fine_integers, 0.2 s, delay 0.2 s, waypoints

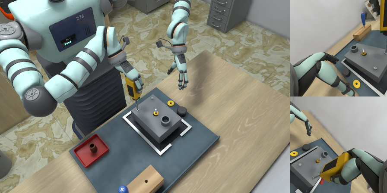R 419 34 260, 1 1 -100, 100 2 1, 36, tips 8 15 104, 19 62 105, 5 65 105. L 457 223 179, -7 -29 -95, -97 24 0, 81, tips 12 11 103, 18 -89 104, 4 -89 105. Base. Camera 864 -262 877, -49 37 -79, 66 75 -5
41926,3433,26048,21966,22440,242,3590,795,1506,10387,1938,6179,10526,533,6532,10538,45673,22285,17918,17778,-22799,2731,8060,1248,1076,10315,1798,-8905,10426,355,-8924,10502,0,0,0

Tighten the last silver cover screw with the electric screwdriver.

42029,3291,26003,19869,24196,44,2152,2086,4613,9377,1704,4097,9919,351,5286,10205,45674,22297,17959,17782,-22760,2739,8060,1261,1067,10264,1793,-8853,10505,359,-8943,10499,6,-10,-2
